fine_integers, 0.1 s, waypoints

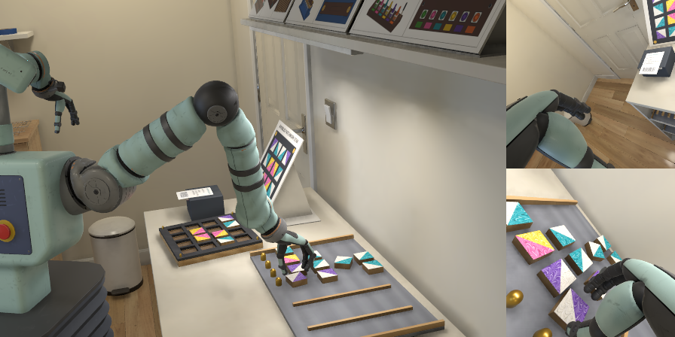R 239 -599 50, 0 0 -100, 59 -81 0, 40, tips 13 13 104, 18 66 105, 3 66 105. L 402 55 379, -1 0 -100, -100 0 1, 81, tips 13 10 103, 18 -89 104, 3 -90 105. Base. Camera -1067 -867 717, 92 25 -29, 24 -97 -8
23925,-59944,4984,29866,9746,-39,4027,1263,1294,10447,1802,6558,10539,298,6606,10513,40192,5456,37863,22209,-22191,-88,8060,1269,1033,10331,1783,-8904,10426,342,-8953,10525,0,0,0

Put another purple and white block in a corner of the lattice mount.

24069,-59851,5008,29861,9731,-52,4145,1264,1184,10446,1801,6574,10540,299,6616,10514,40142,5365,37885,22224,-22205,-14,8060,1269,1033,10331,1783,-8904,10426,343,-8954,10525,-3,-11,-3
